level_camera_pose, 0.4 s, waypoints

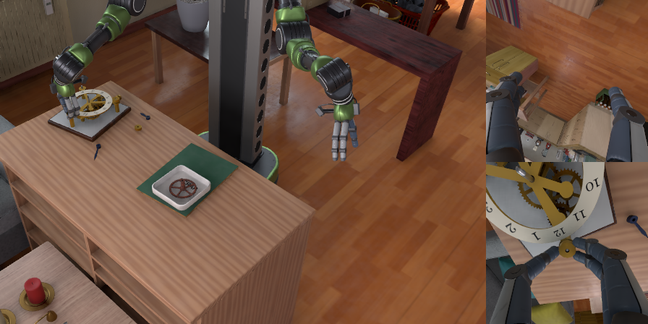R -562 1190 1558, 0 100 0, 66 0 -75, 19, tips 0 -20 145, 12 17 147, -12 16 146. L 348 1017 1204, 15 88 -45, 49 33 81, 126, tips 0 75 145, 12 -74 147, -12 -74 147. Base. Camera 2073, 3 67 74, 100 -4 0
R359798640500600500566500425019t500500500i500500500m500500500 L587754551515588455549533581126t500500500i500500500m500500500 B500500500

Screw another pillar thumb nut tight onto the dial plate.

R360798640500600501585500448031t500495500i500507499m500507500 L587754551515588454549533581126 B500501500
